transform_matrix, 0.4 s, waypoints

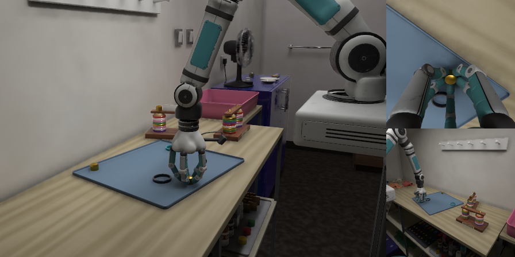R 478 108 25, 0 0 -100, 47 88 0, 24, tips 0 -20 147, 19 -6 147, 11 16 147, -12 16 147, -18 -6 147. Base. Camera 36 965 443, 43 -86 -27, -89 -45 0
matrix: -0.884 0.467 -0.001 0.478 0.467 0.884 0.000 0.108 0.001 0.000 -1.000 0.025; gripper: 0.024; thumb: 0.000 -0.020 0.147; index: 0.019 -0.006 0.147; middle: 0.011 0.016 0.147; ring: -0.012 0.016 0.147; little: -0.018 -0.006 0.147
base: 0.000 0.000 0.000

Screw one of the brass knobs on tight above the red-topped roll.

matrix: -0.883 0.469 -0.001 0.478 0.469 0.883 -0.005 0.108 -0.002 -0.005 -1.000 0.031; gripper: 0.008; thumb: 0.000 -0.015 0.144; index: 0.011 -0.003 0.142; middle: 0.007 0.009 0.143; ring: -0.008 0.011 0.143; little: -0.011 -0.004 0.142
base: 0.000 0.000 0.001
